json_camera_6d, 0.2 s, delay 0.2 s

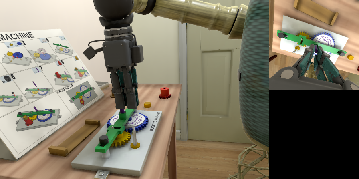R -18 27 514, 11 95 28, 25 -30 92, 10. Camera 268, -8 -95 -29
{"arm": {"position": [-0.018, 0.027, 0.514], "rotation": [-0.962, 0.031, 0.271, 0.250, -0.304, 0.919], "gripper": 0.010}}

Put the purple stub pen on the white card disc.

{"arm": {"position": [-0.018, 0.031, 0.516], "rotation": [-0.962, 0.030, 0.271, 0.250, -0.303, 0.920], "gripper": 0.007}}
